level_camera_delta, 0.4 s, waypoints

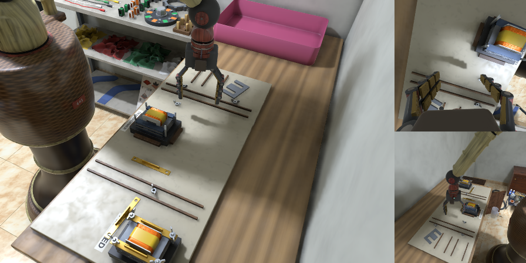R 32 602 738, 0 100 -1, -100 0 6, 106. Base. Camera 692, 3 72 69, 100 -4 0

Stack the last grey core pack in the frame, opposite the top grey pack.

R574499572501447500500 B500500500
